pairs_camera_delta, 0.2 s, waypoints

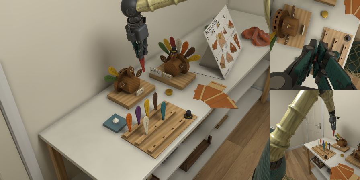R 30 -165 1303, 19 69 70, 75 37 -56, 4. Base. Camera 966, -4 -80 -60

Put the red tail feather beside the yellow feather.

position x=-50 y=-20 z=+20 rotation rx=+2.7 ry=+0.8 rz=-1.8 grip=-4 | base forward=+0 left=+0 turn_left=+0.0
